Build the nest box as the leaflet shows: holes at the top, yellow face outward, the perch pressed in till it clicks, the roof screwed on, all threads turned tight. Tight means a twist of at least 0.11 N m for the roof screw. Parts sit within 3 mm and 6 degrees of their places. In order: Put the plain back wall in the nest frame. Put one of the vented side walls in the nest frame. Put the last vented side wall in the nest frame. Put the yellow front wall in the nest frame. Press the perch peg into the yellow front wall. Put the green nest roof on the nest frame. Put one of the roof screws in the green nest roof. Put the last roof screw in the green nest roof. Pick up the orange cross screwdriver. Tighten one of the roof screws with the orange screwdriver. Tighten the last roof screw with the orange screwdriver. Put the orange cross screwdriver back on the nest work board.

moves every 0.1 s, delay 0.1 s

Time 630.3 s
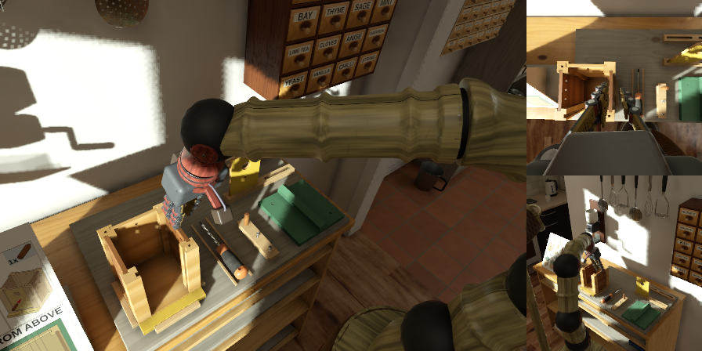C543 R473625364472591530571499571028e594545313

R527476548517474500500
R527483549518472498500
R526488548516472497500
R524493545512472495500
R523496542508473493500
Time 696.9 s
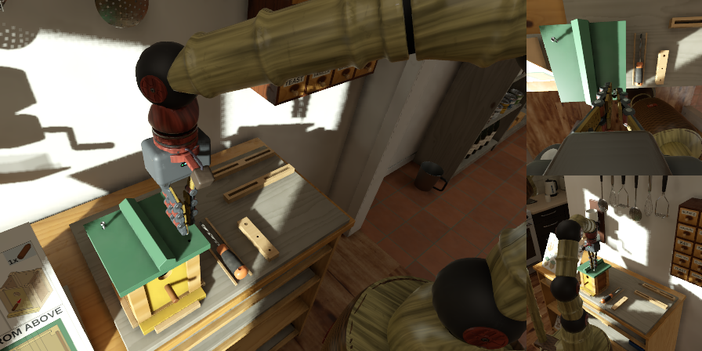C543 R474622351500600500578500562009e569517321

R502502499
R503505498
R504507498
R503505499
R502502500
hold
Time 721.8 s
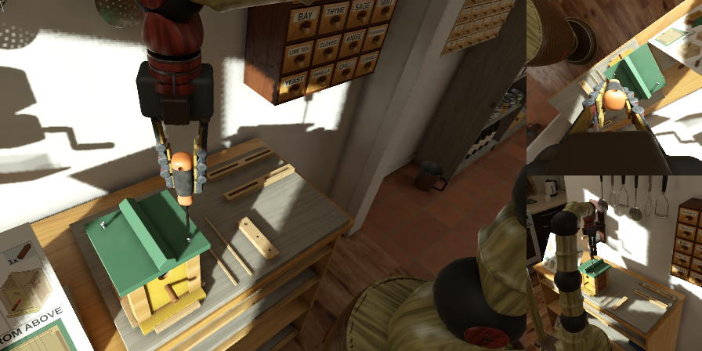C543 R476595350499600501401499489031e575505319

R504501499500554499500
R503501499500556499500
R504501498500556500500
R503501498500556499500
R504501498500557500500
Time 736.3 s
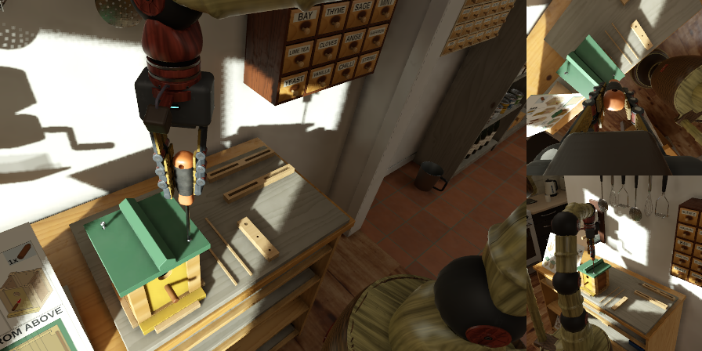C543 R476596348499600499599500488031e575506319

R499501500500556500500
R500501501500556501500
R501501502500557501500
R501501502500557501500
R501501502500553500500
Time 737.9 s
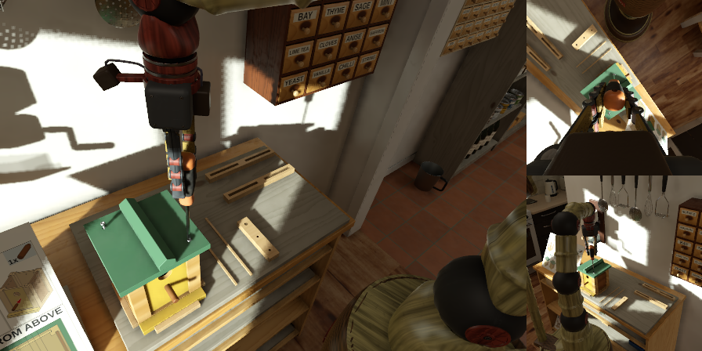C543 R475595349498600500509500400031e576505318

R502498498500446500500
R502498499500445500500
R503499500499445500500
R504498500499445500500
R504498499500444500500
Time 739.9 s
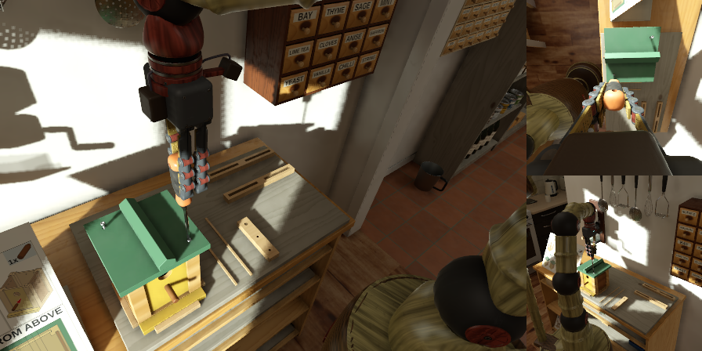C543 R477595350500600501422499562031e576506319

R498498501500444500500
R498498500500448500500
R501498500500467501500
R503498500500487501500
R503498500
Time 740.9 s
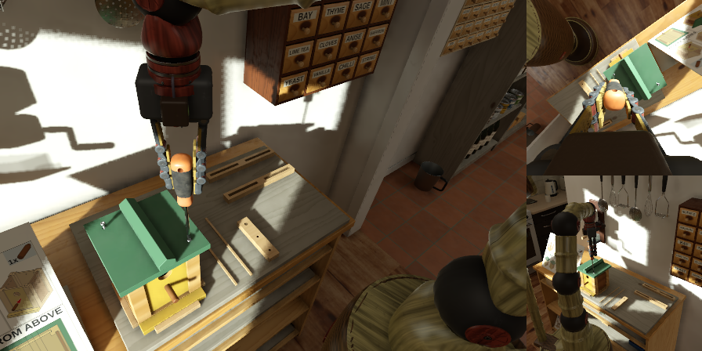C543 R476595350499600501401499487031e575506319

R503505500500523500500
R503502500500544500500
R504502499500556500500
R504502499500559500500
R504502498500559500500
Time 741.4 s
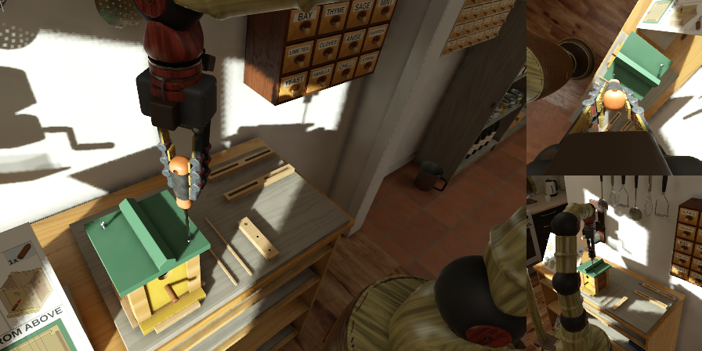C543 R476596350499600501407499538031e575506319

R503502499499559500500
R503502499499559500500
R501502499499559499500
R501502497500559499500
R502502497500559500500
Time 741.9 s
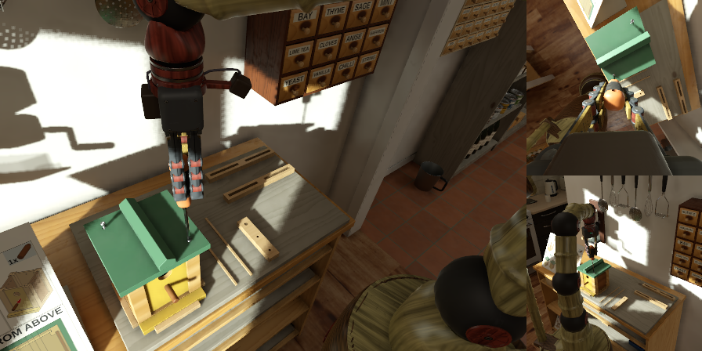C543 R477596349501600500496500600031e575506319

R502502498500559500500
R502502497500560500500
R501502498499560500500
R501502499499557500500
R501502499499544500500
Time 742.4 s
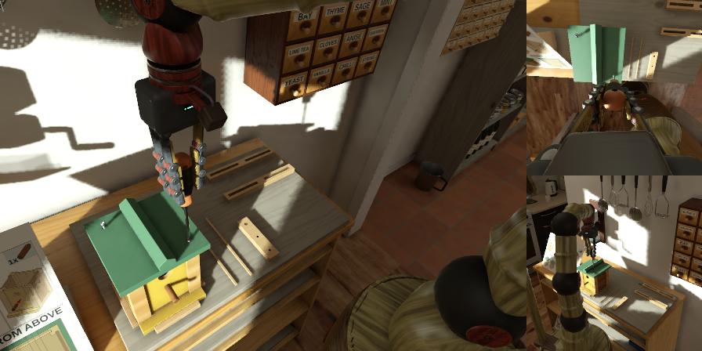C543 R477596348500600500585500553031e575506319

R501502499499531500500
R501502498500524500500
R501502500499522500500
R501502500499522500500
R500502500499522500500
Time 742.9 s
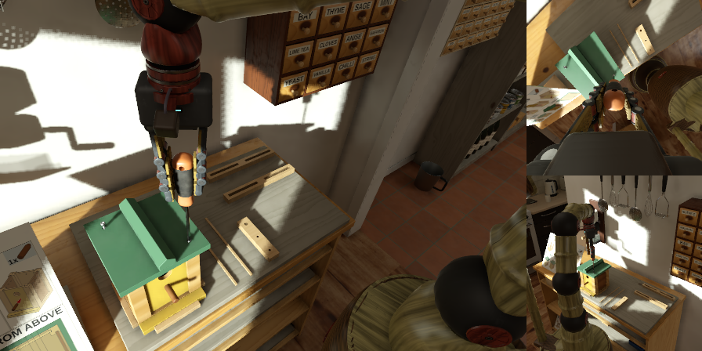C543 R476596348500600500600500507031e575506318

R500502499500522500500
R502502499500522501500
R502502501499522501500
R502502501499522501500
R500502501499522500500
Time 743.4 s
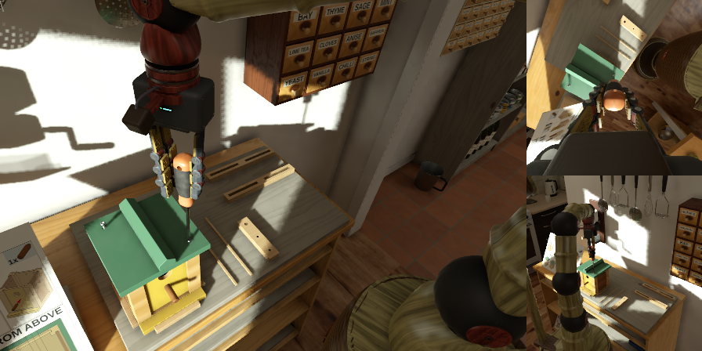C543 R476596348499600499595501469031e575506319

R500502500500522500500
R500502500500522500500
R502502500500522501500
R502502500500522501500
R502502500500522501500
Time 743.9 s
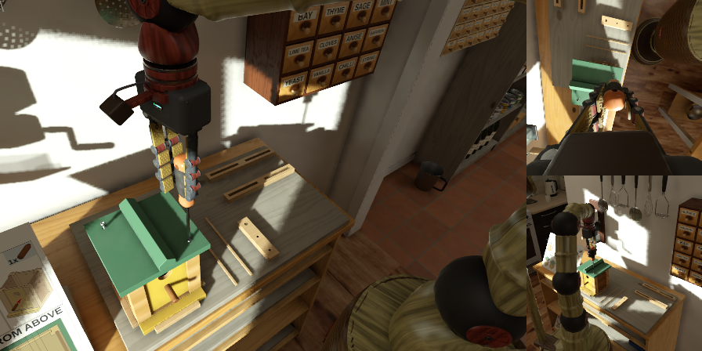C543 R475596348499600499574500432031e575506319

R501502500500522500500
R501502502499522500500
R501502502499522500500
R502498500500497500500
R502498499501489500500
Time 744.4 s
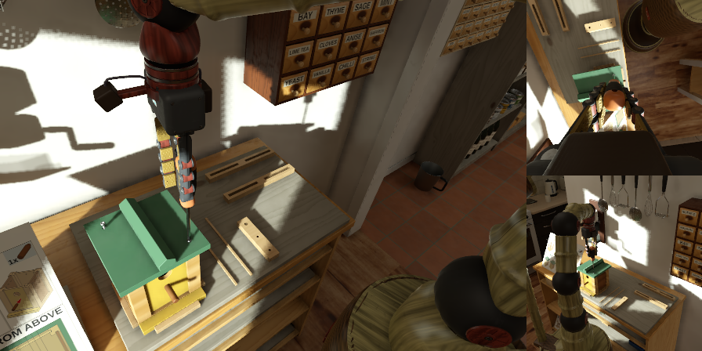C543 R475597348499600499547500412031e574506319

R502498499
hold
hold
R502494500
R502490500
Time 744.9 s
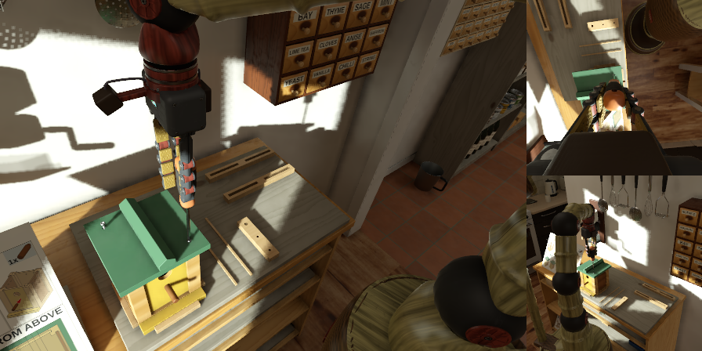C543 R475596348499600500555500417031e575506319

R502487500500499500500
R501486500500496500500
R499482501500485500500
R497477501500473500500
R495474502500463500500
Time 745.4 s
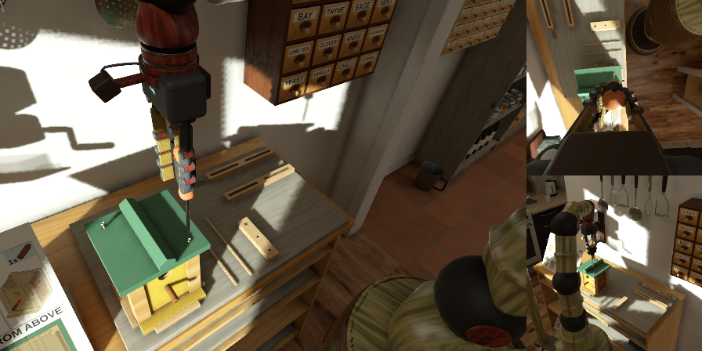C543 R475591348499600500562501422031e575506318

R492475502500458500500
R492479502500455501500
R491482502500454501500
R490484502500454500500
R489484503500454500500
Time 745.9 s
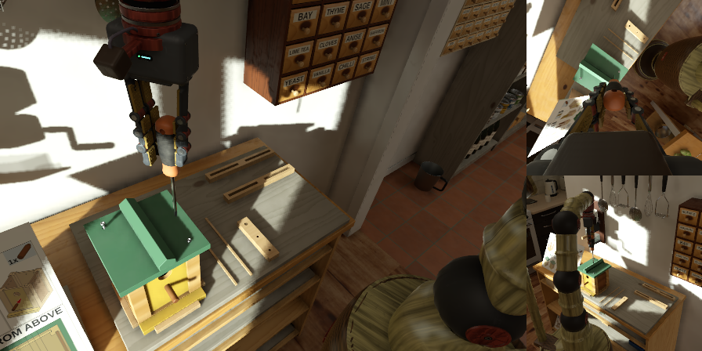C543 R470579349499600500600501493031e571506320

R488487503500454500500
R489488503500454501500
R489490502500454500500
R489490503500454501500
R489492503500454501500
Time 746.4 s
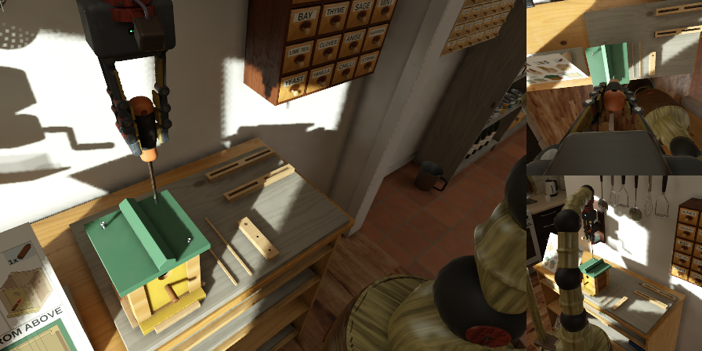C543 R463574350499600499578501562031e565507321

R488492503500455501500
R487493501501455500500
R486494502501454500500
R486496503500454500500
R488496504499454501500
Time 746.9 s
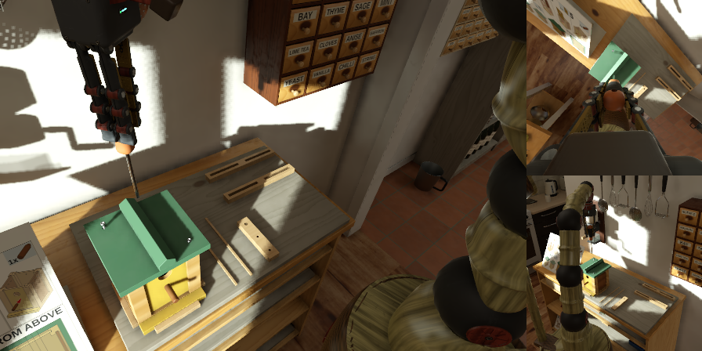C543 R455571351500600500499500600031e556510323

R488498504499454501500
R488499503500454501500
R486500503500454501500
R485502503500454501500
R486504503500454501500
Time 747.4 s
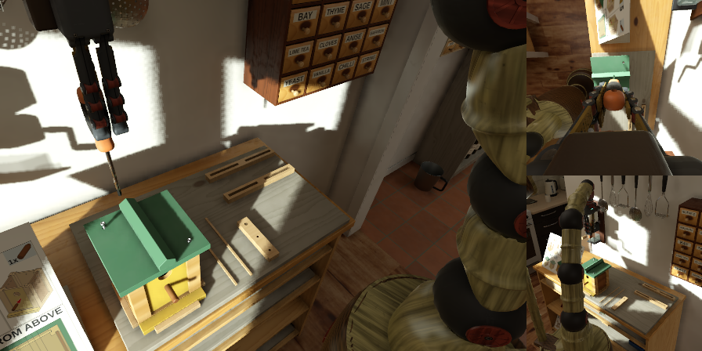C543 R447571352500600499426500567031e548513325

R487505503500454501500
R487507503500454501500
R486509503500454501500
R485513503500454500500
R486516502500456500500
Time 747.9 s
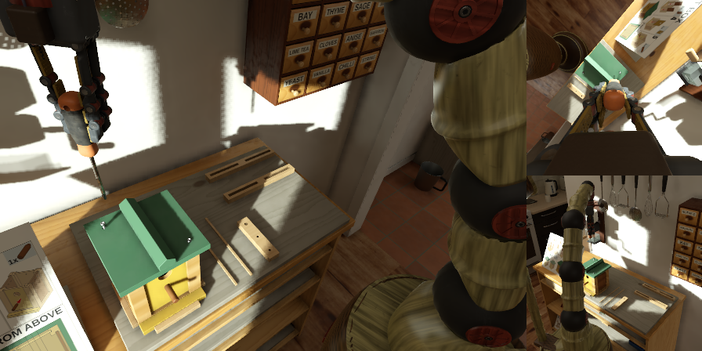C543 R439576353500600500400500491031e540518327

R491520502500461501500
R495520501500468501500
R500516500500480501500
R502512500500491501500
R502506500500497501500
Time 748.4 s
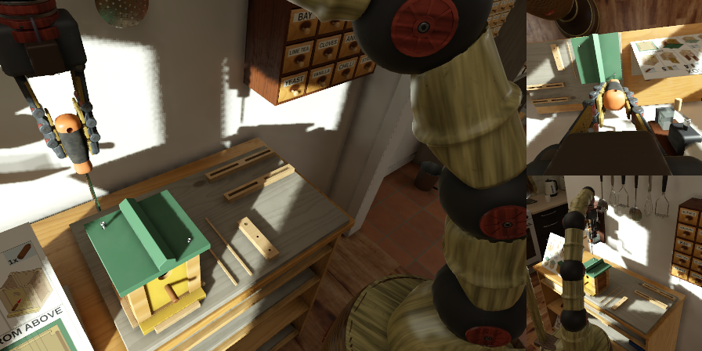C543 R435586354500600500420500440031e537519327

hold
hold
hold
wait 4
R500504503
R500509504500500501500
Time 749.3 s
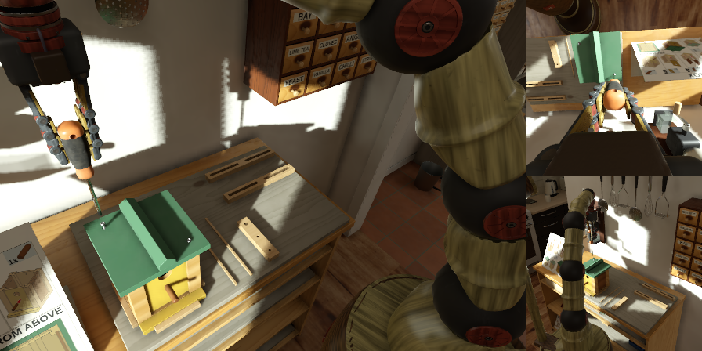C543 R434587354499600500421500439031e537520327

R500511504
R501507502
hold
R502499500
R502498498501500500500
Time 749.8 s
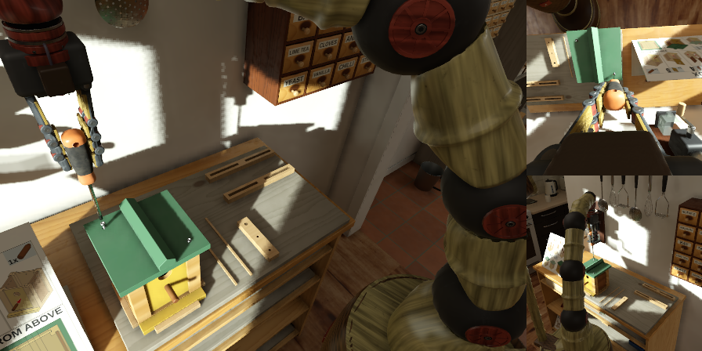C543 R434592355499600500421499439031e537520328

hold
R501498499
hold
R502499501
R502500500
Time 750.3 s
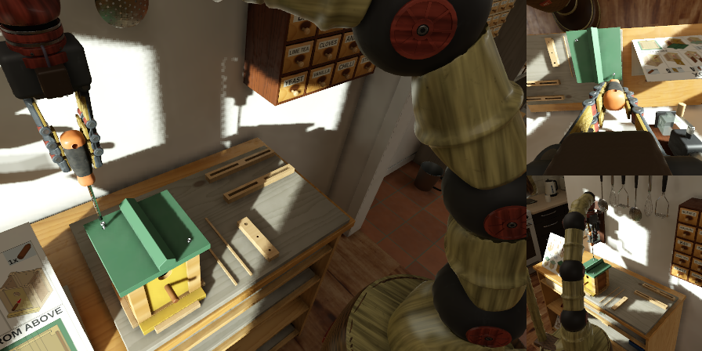C543 R433592355499600501421500439031e537520327

R502501500
R502502500
R502502500
R502502500
R502503500
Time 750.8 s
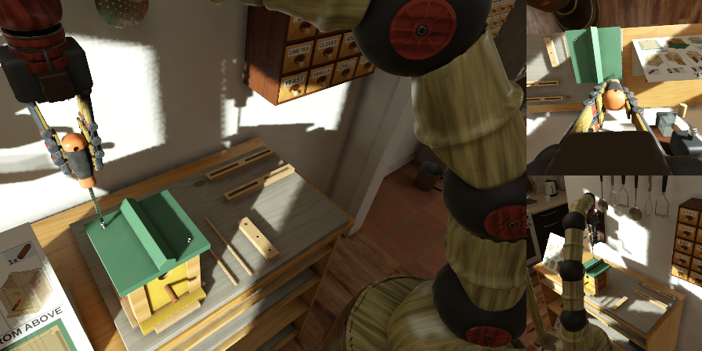C543 R434594355499600501421500439031e537520327

R502503500
R502498500
hold
hold
hold
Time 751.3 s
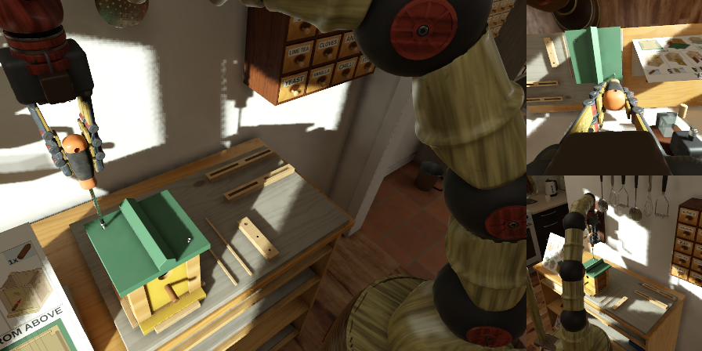C543 R434594355499600501421500439031e537520327

R502498500
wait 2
R501499500
R503501500500501501500
R503501501500518501500
R503501502500540500500
R503501501500553500500
R503501501500557500500
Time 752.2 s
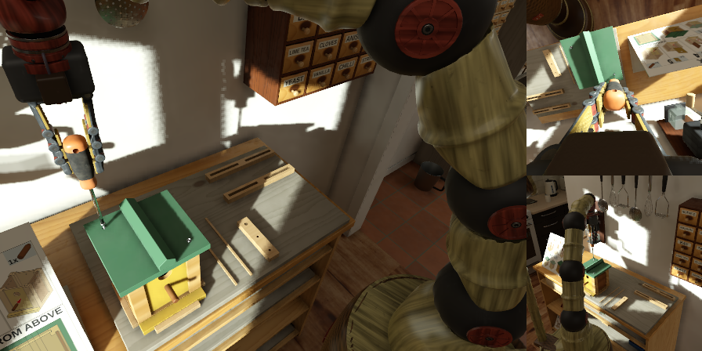C543 R434594355499600501404499471031e537520327

R504501501500557500500
R503501500500557500500
R503501500500557500500
R503501498501557500500
R504501498501557501500
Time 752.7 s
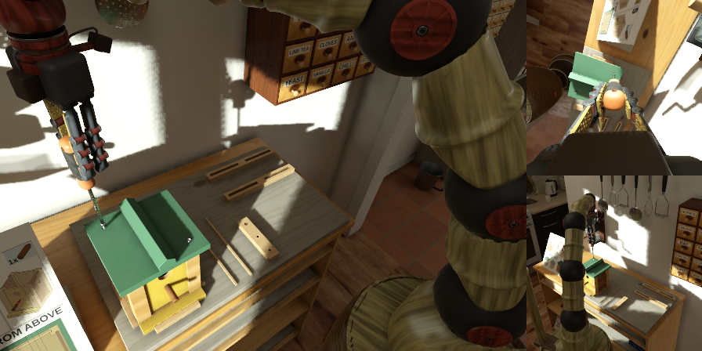C543 R435594355501600501418500558031e537520328

R503501498501557501500
R503501499500558501500
R501501500500558500500
R501501500500557500500
R501501498501557500500
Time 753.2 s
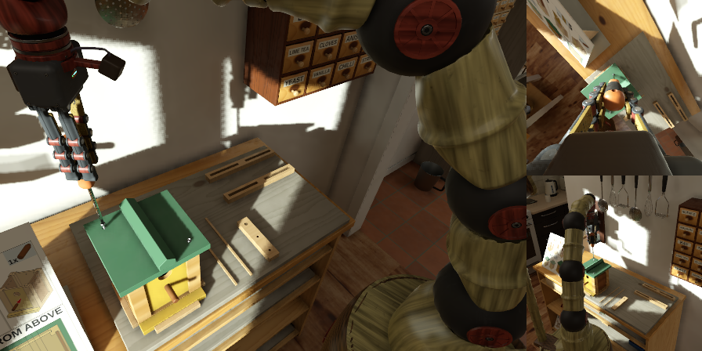C543 R436594354501600499516501599031e537520328

R502501498501557500500
R501501498501557500500
R501501498501557500500
R501501500500557500500
R500501500500557500500
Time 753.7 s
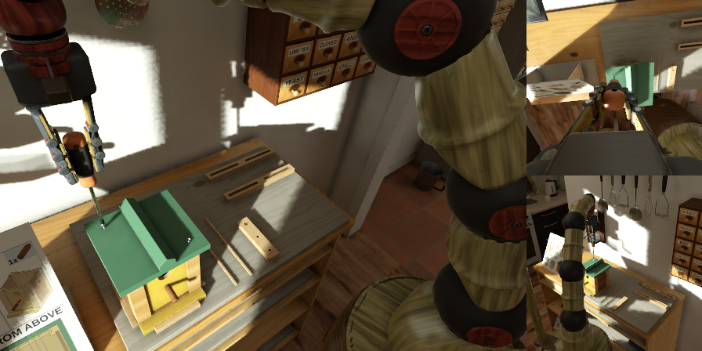C543 R435595353500600499592500539031e537520327

R500501500500557500500
R498501499501557499500
R500501501500557500500
R499501502500557500500
R501501502500557501500
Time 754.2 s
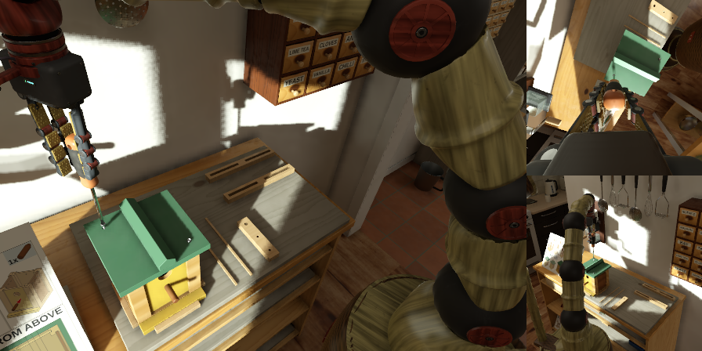C543 R434595353499600499582500442031e537521327

R500501501501557500500
R501501501501556501500
R500501501501539500500
R502501502500518501500
hold
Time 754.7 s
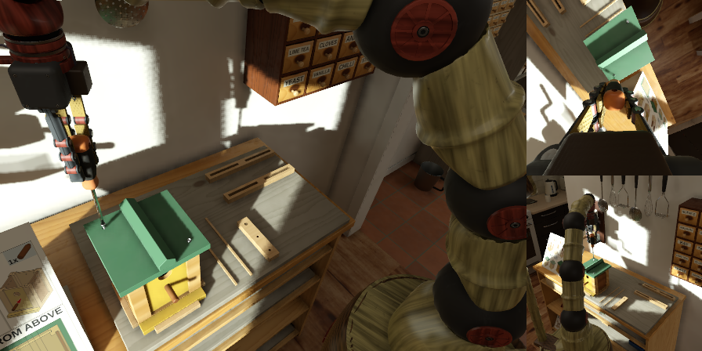C543 R433595353499600500511500401031e536521327

hold
R502497500
R501494500
R501493500
R502494501500496501500
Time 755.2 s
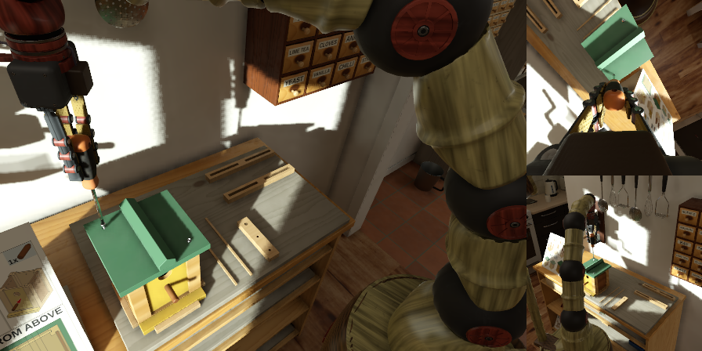C543 R433594354498600499509499400031e537520327

R502496499500478500500
R503497499500457500500
R503498498500446500500
R503498498500445500500
R504498498500445500500
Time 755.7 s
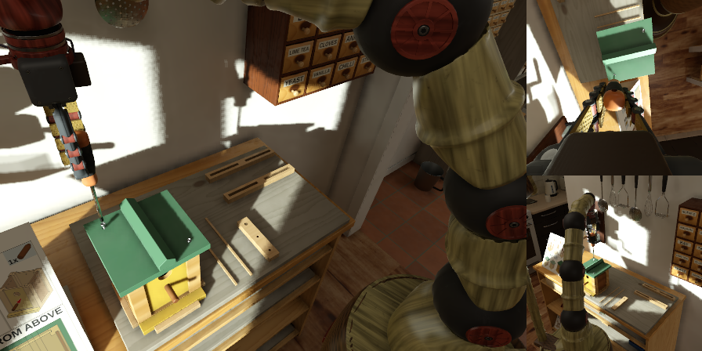C543 R434593353499600499564500423031e537520327

R504498499500444500500
R505498500500444501500
R505498500500445501500
R504498500500445500500
R504497501500444500500
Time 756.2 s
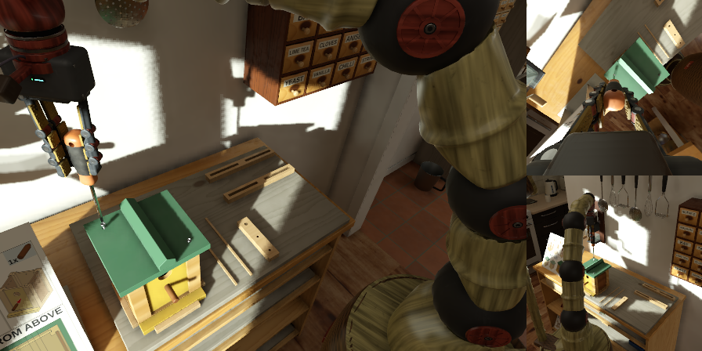C543 R435593353499600499600501502031e538520327

R503498502500444500500
R503498502500444500500
R503498502500444500500
R502498502500444500500
R502498503500444500500
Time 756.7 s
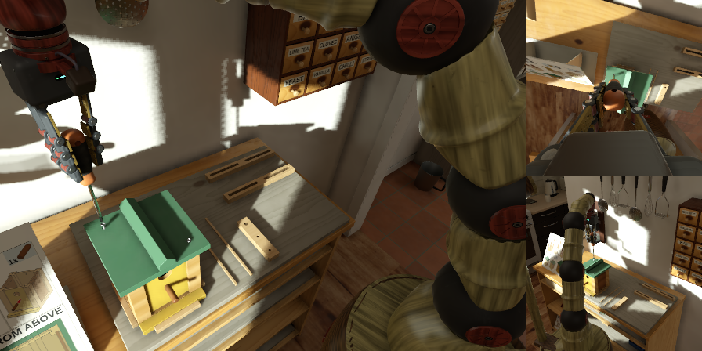C543 R435593354500600499552500585031e538520327

R501498502500444500500
R502498502500445501500
R502498502500445501500
R502498502500444501500
R499498501500444500500
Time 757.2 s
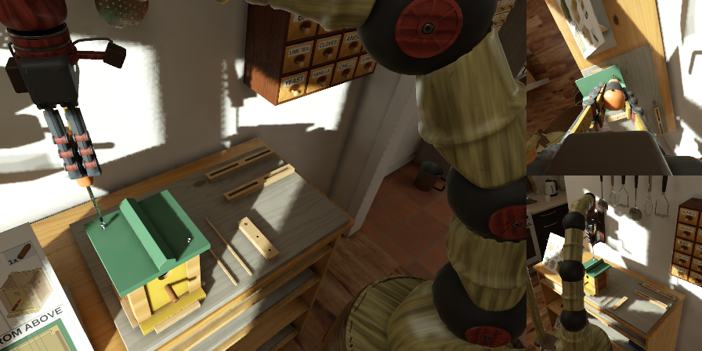C543 R435593355500600500457500590031e538520327

R499498501500444500500
R498498501500444500500
R500498501500444501500
R501497500500448501500
R502497499500467501500
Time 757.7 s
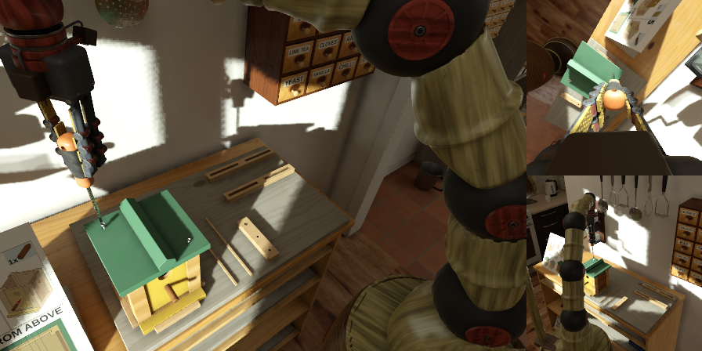C543 R434593355499600501400499502031e537520327

R502498499500487501500
hold
hold
R502502500500500500500
R502506500500503500500
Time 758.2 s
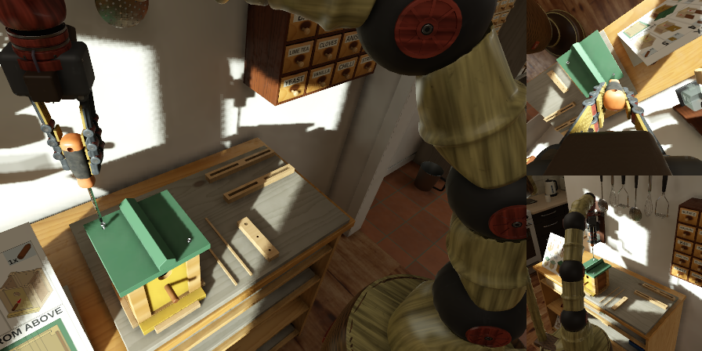C543 R434593355498600501402499482031e538520327

R503505500500522500500
R502502501500542500500
R503501500500554500500
R503501500500556500500
R503501500500556500500
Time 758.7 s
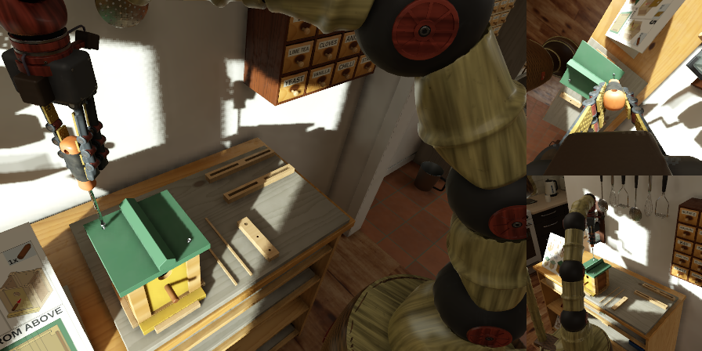C543 R435595355500600501405500531031e537520328

R504501499500556501500
R504501499500557501500
R503501498501557501500
R501501499500557500500
R501501499500556500500
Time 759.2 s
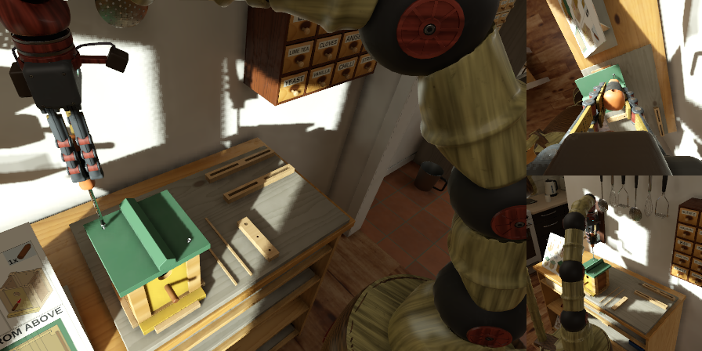C543 R436595354500600500484500599031e538520327

R501501500500556500500
R502501498501557500500
R502501498501557500500
R501501498501556500500
R501501499500556500500
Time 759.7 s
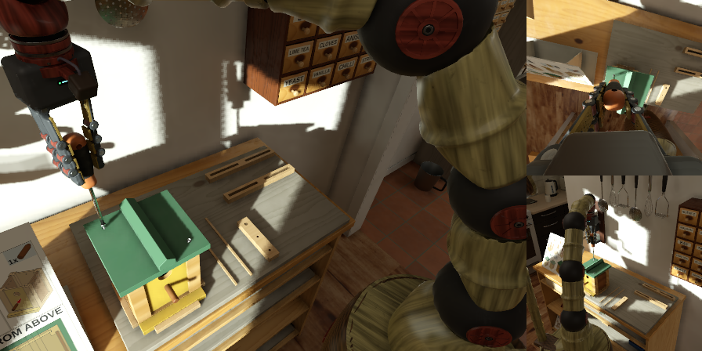C543 R436595353500600499575501567031e538520327

R500501499500557500500
R500501500500557500500
R500501500500556500500
R499502500500556500500
R499502501500556500500
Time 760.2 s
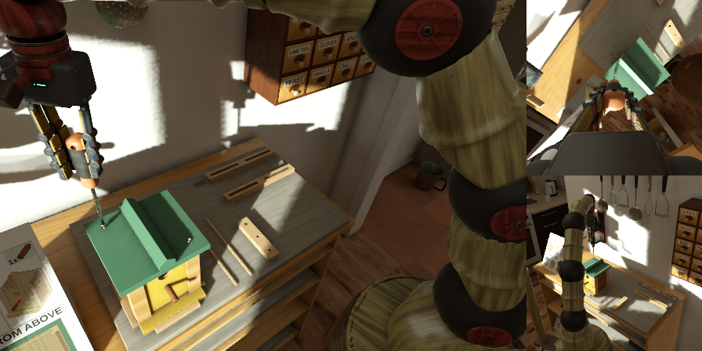C543 R435595353499600499599501483031e537520327

R499502501500557500500
R499502502500557500500
R501502502500556501500
R501502501501553501500
R502501501501534501500
